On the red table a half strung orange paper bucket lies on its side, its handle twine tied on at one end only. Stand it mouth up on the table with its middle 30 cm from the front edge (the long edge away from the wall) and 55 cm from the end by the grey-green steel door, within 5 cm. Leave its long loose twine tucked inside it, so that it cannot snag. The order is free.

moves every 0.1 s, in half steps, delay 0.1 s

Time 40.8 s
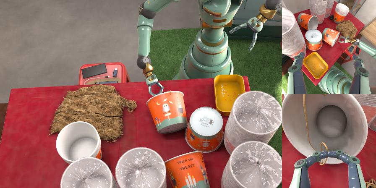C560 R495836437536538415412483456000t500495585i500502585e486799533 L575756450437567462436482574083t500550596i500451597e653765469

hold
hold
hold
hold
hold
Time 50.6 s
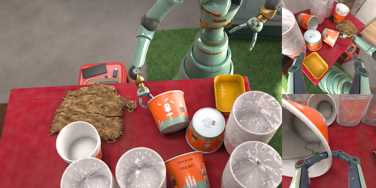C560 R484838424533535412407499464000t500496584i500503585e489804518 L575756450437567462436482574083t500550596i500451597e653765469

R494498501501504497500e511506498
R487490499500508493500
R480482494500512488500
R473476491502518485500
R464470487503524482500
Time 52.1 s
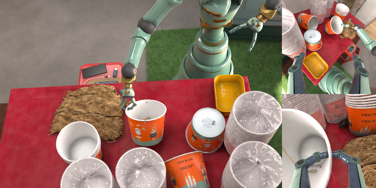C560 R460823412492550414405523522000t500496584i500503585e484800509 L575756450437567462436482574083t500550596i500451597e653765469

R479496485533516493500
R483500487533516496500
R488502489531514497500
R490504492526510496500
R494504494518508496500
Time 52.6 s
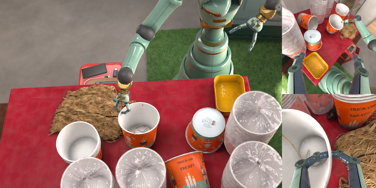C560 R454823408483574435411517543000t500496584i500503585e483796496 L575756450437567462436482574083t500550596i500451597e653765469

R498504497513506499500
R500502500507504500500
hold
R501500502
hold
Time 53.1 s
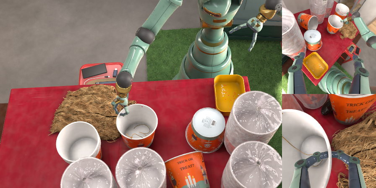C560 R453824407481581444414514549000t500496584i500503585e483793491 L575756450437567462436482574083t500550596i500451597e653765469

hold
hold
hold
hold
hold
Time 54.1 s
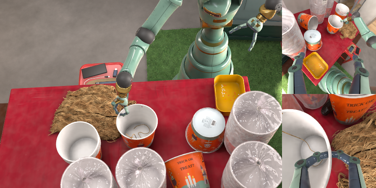C560 R453824407482581444414514549000t500496584i500503585e483793491 L575756450437567462436482574083t500550596i500451597e653765469

hold
hold
hold
hold
hold
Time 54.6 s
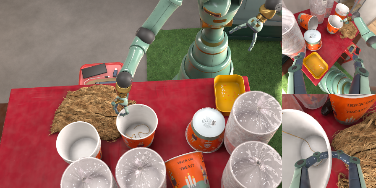C560 R453824407482581444414514549000t500496584i500503585e483793491 L575756450437567462436482574083t500550596i500451597e653765469

hold
hold
hold
R501502502503500498500
R501504502506500499500
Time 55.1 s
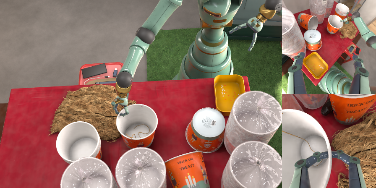C560 R453824407482581444414514549000t500496584i500503585e483793491 L575756450437567462436482574083t500550596i500451597e653765469

R498506501511500498500
R498508501512500497500
R498510501511500498500
R499512503508500497500
R501510502
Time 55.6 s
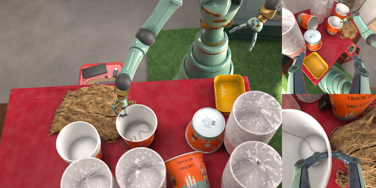C560 R452826407483586453414511550000t500496584i500503585e483791487 L575756450437567462436482574083t500550596i500451597e653765469

R501506502503500501500t500511491i500482483
R501504502t500504497i500493495
Rt500499500i500501500
Rt500497500i500503500
Rt500495500i500505500
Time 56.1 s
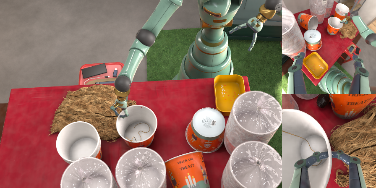C560 R452827407484587454414510550000t500495584i500503585e483790486 L575756450437567462436482574083t500550596i500451597e653765469

R502500503t500490500i500511500
Rt500493500i500509500
R501500502t500496500i500506500
hold
hold
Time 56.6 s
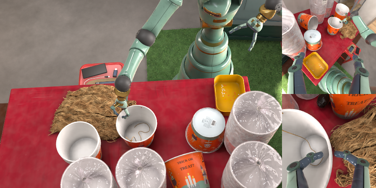C560 R452827407484587454414510550017t500486584i500513585e483791486 L575756450437567462436482574083t500550596i500451597e653765469

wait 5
R502498503
hold
R501500502
hold
hold
R502494503t500489500i500511500
R501486506t500481504i500522506
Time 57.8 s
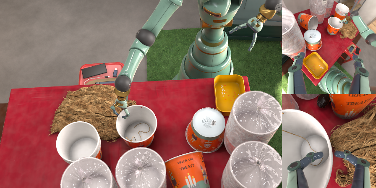C560 R452827407484587454414510550017t500486584i500514585e483791486 L575756450437567462436482574083t500550596i500451597e653765469

R503472512t500480506
R507460519
R513454532
R518454548
R523458563e478506559
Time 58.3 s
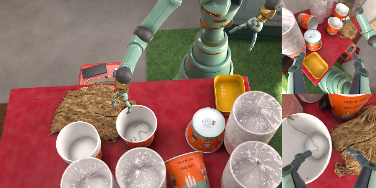C560 R454817413484587454414510550060t500464591i500535591e481791491 L575756450437567462436482574083t500550596i500451597e653765469

R530464574
R530472574
R526478564
R519486545
R511492526
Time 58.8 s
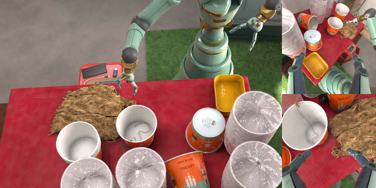C560 R461809430484587454414510550060t500464591i500535591e477794508 L575756450437567462436482574083t500550596i500451597e653765469

R506496513
hold
hold
hold
hold
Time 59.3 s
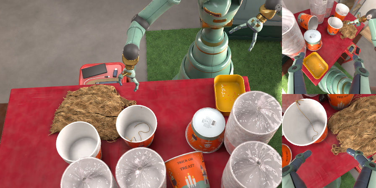C560 R462808433484587454414510550060t500464591i500535591e477794511 L575756450437567462436482574083t500550596i500451597e653765469

hold
hold
hold
hold
hold
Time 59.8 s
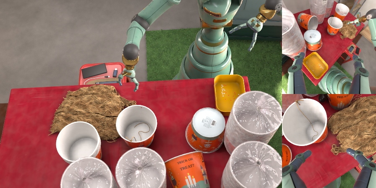C560 R462808433484587454414510550060t500464591i500535591e477794511 L575756450437567462436482574083t500550596i500451597e653765469

done
